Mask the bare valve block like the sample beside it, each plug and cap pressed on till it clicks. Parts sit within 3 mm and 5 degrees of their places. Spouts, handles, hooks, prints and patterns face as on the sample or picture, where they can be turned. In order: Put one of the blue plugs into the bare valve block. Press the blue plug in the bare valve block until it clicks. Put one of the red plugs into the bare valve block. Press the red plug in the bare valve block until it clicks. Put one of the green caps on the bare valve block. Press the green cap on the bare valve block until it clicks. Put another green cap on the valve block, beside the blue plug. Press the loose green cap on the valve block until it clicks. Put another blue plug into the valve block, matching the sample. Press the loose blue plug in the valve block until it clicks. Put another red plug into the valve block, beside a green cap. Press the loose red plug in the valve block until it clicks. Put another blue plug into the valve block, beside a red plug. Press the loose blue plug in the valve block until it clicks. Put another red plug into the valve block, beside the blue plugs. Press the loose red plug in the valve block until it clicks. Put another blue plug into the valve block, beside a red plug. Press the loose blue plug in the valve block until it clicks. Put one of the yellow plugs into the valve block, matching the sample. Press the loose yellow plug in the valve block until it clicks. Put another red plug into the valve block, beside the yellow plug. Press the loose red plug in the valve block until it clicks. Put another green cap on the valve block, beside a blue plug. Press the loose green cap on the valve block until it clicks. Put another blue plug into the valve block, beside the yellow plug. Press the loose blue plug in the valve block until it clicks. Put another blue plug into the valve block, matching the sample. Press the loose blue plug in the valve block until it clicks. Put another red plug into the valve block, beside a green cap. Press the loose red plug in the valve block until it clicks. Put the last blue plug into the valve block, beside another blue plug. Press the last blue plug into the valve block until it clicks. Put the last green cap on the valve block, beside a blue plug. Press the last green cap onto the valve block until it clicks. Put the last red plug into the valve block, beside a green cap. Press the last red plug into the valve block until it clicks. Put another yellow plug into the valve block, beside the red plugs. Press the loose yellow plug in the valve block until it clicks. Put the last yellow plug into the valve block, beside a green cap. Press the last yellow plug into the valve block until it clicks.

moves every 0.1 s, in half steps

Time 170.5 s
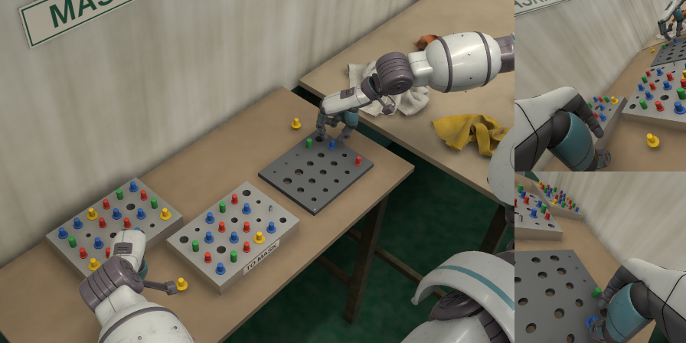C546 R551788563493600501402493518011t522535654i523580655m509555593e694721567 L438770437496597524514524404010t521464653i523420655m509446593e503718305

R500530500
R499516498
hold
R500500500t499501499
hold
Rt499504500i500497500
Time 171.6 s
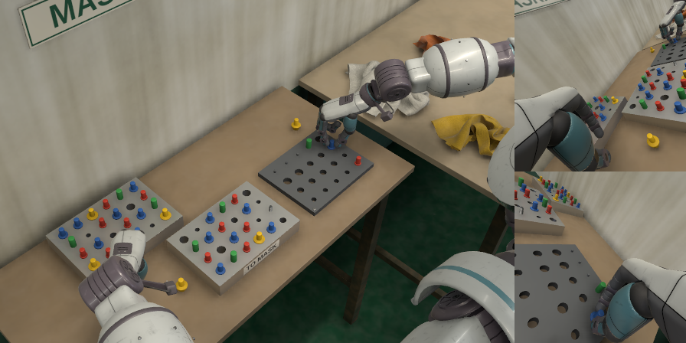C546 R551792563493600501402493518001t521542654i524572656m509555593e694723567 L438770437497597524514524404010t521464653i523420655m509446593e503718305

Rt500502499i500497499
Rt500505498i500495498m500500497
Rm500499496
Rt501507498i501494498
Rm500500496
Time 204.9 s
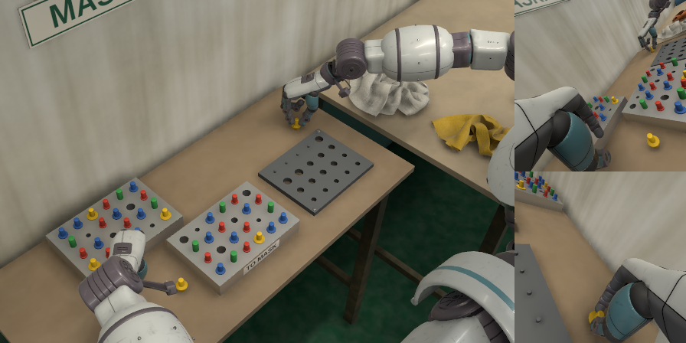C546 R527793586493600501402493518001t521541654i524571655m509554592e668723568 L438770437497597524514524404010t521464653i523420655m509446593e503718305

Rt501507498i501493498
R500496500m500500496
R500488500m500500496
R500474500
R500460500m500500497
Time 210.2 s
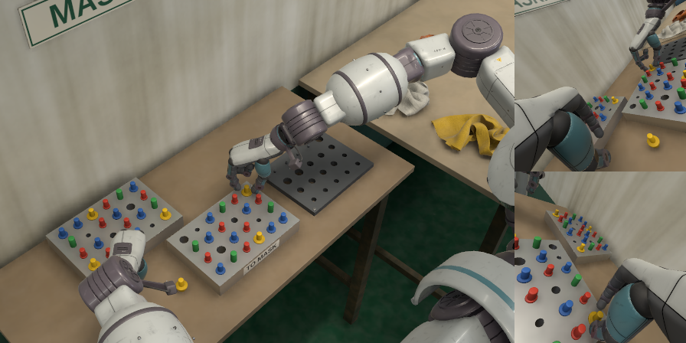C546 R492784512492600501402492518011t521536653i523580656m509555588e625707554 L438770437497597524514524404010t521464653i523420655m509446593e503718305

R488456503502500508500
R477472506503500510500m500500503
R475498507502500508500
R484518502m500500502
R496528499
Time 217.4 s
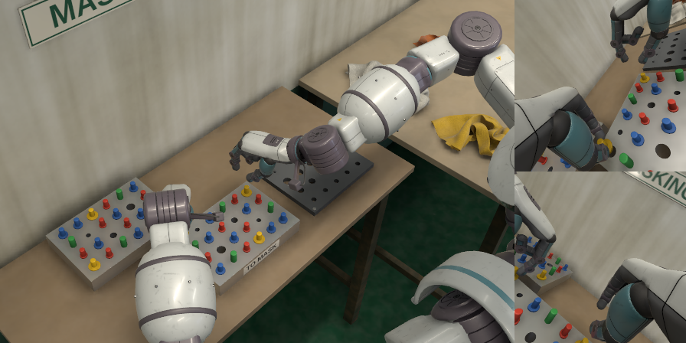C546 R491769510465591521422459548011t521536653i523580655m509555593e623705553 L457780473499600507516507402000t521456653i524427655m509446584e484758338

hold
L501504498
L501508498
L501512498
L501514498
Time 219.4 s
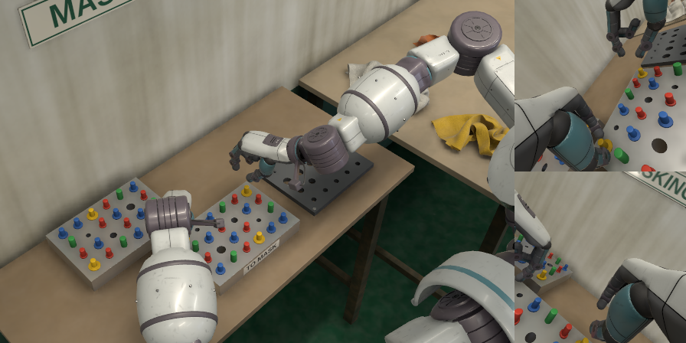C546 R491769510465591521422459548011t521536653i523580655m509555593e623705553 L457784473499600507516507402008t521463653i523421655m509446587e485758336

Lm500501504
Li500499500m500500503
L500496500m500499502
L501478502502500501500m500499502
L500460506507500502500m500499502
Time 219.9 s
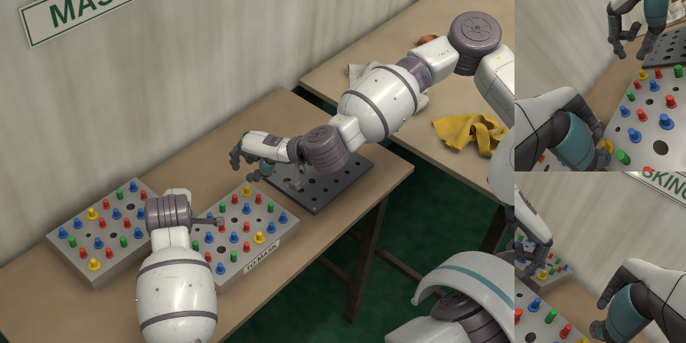C546 R491769510465591521422459548011t521536653i523580655m509555593e623705553 L457781473498600508516509402010t521463653i523420655m509447591e485758336

L497466519509500502500m500499502
L496486530509500502500
L496510526506500500500
L497524511
L499530498
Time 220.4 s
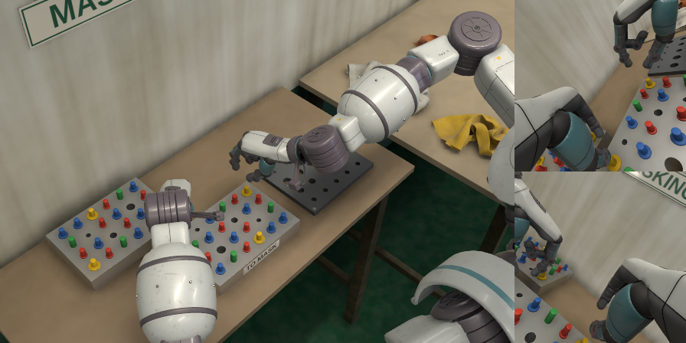C546 R491769510465591521422459548011t521536653i523580655m509555593e623705553 L456780478498599514516514402009t521462653i523420655m509446593e484760339

L500536494
L499536498
L499530502t501506502
L496510507t502508503
R495504503 L496488509t502509503
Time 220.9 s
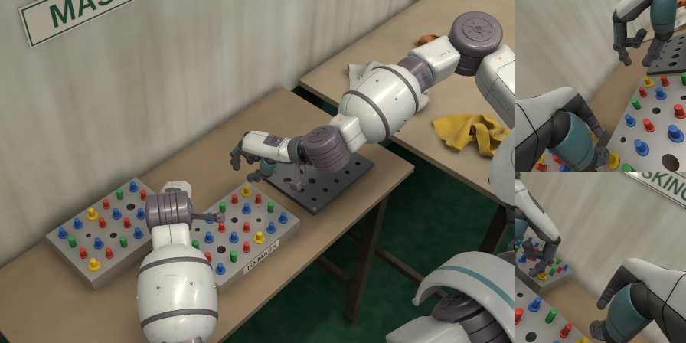C546 R492769510465591521422459548011t521536653i523580655m509555593e623706553 L456780478498599513516513402008t521461653i523420655m509446593e484760338

L498486509t502509502
L501488502t501505501
Lt500499500
Lt499497499
L498498501t499498499i500499500
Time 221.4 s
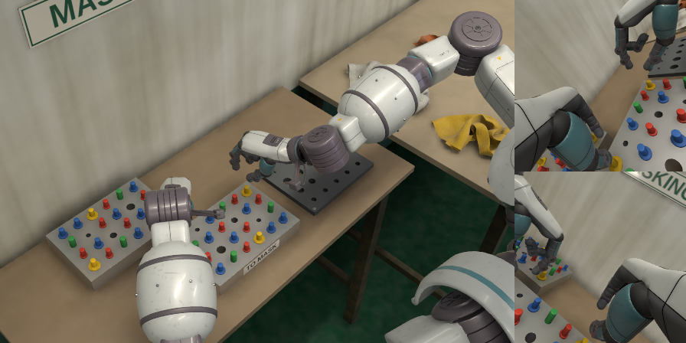C546 R491769510465591521422459548011t521536653i523580655m509555593e623705553 L456778478498599514516514402012t522465654i523420655m509446593e484761339

L498480501t499503499i499495500
L497456497498500501500t500507500i499492500
L495434483496500499500t500510500i499490500e493476504
L491424465496500499500t500509500i499491500
L486426446496500499500
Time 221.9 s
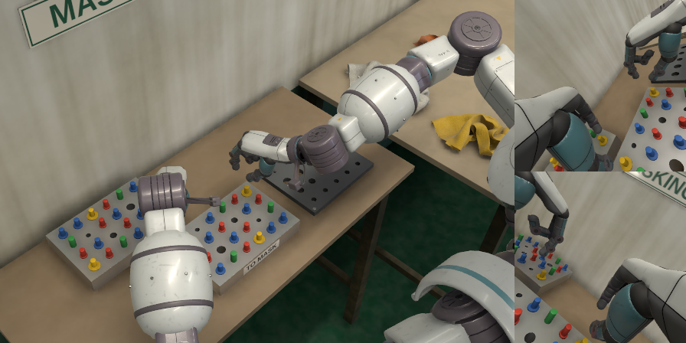C546 R491769510465591521422459548011t521536653i523580655m509555593e623705553 L455764473498599512516512402027t521475653i522409655m509446593e483756340

L483438434496500499500
L482454432495500497500
L484466438495500497500
L486478448496500499500
L489482457
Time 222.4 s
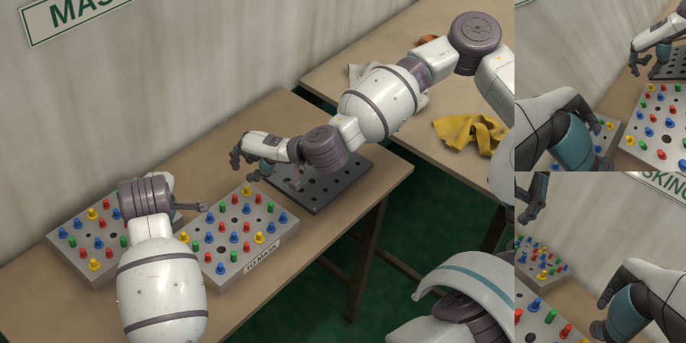C546 R491769510465591521422459548011t521536653i523580655m509555593e623705553 L451754458498600508516508402030t521477653i522407655m509446593e486746330

L491488467
L494492477498500499500
L496496486
hold
hold
hold
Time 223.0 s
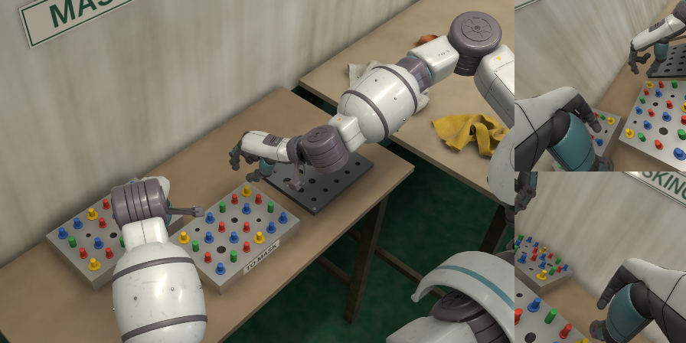C546 R491769510465591521422459548011t521536653i523580655m509555593e623705553 L450753453499600507516507402030t521477653i522407655m509446593e488743325

R509492504498500499500t500496500i499504500
R519484508497500495500t500492500i499508500
R532472512496500493500t500489500i499511500
R542464512495500489500t500490500i499510500e541462508
R550456516493500487500e552456509 L500500500
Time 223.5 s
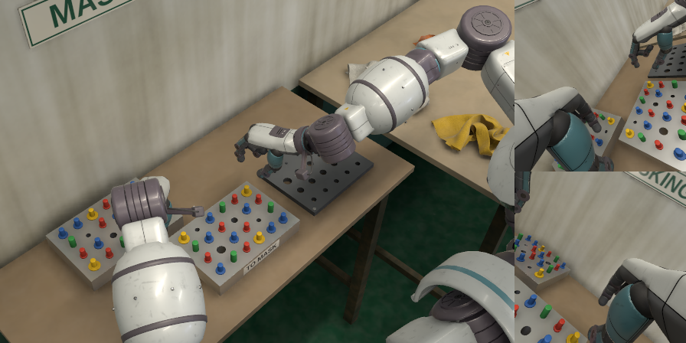C546 R497764512470593519421464549026t521526653i522590655m509555593e629701554 L450753453499600507516507402030t521477653i522407655m509446593e488743326

R553450519493500487500e556456508
R550456518493500487500
R541464514493500489500
R530474511496500491500
R520482507497500495500
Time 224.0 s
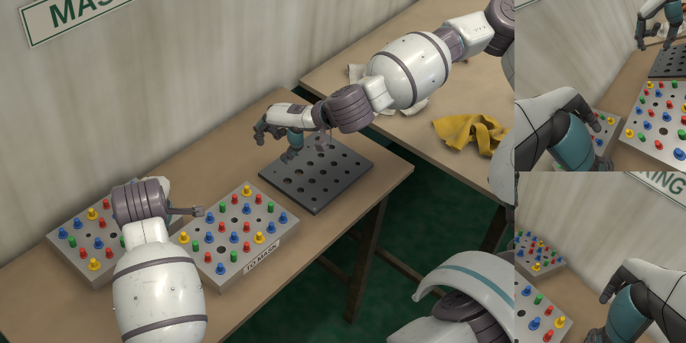C546 R509754516478597513418474551030t521523653i522593655m509555593e641694556 L450753453499600507516507402030t521477653i522407655m509446593e488743325

R509490504
R502496501499500498500
hold
hold
hold
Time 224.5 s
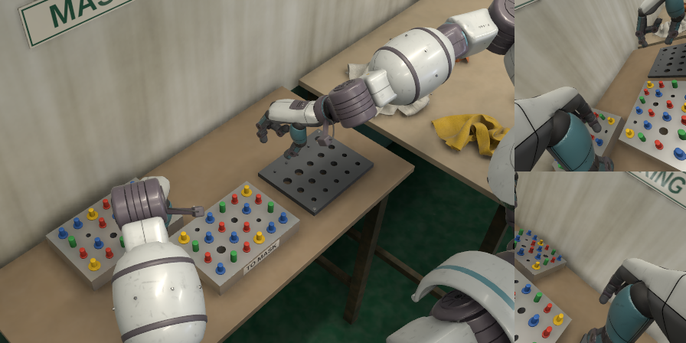C546 R510753516479597512417476551030t521523653i522593655m509555593e642693556 L450753453499600507516507402030t521477653i522407655m509446593e488743326

hold
hold
hold
hold
hold
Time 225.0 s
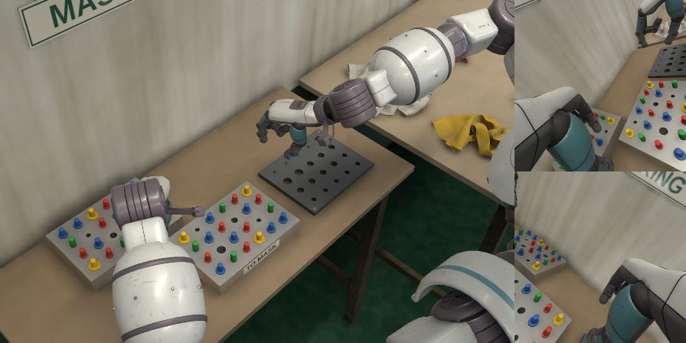C546 R510753516479597513417476551030t521523653i522593655m509555593e642693556 L450753453499600507516507402030t521477653i522407655m509446593e488743326

hold
hold
hold
hold
hold
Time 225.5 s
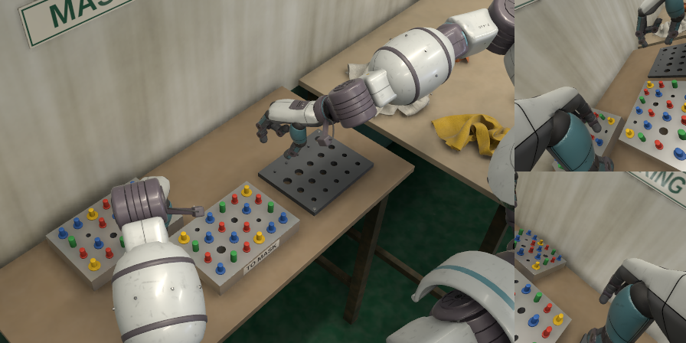C546 R510753516479597513417476551030t521523653i522593655m509555593e642693556 L450753453499600507516507402030t521477653i522407655m509446593e488743326

done
